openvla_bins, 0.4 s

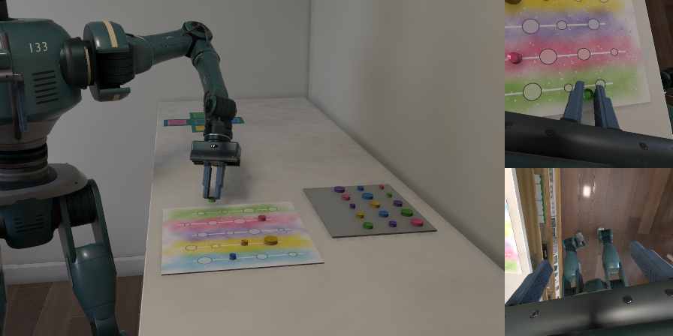R -446 -69 907, 0 95 33, -90 15 -42, 110. L -93 59 1257, -8 96 -27, -99 -4 16, 16. Base. Camera 510, 0 -95 -33

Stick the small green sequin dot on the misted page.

128 128 128 128 128 128 255 116 130 134 128 142 133 23 128 128 128
